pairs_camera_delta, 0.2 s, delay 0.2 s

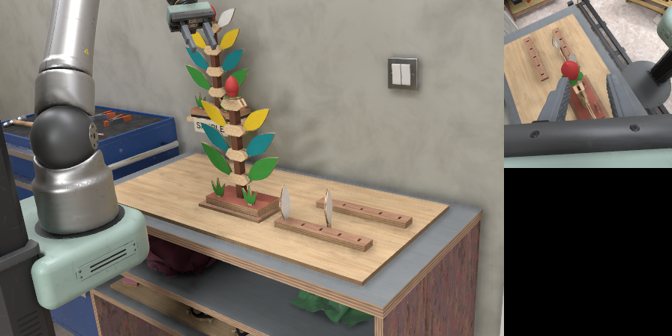R -120 -300 1375, 37 84 -41, -90 21 -38, 42. Base. Camera 593, -8 -94 -33

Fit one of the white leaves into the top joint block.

position x=+66 y=-2 z=-65 rotation rx=+12.1 ry=+7.4 rz=+7.2 | base forward=+0 left=+0 turn_left=+0.0
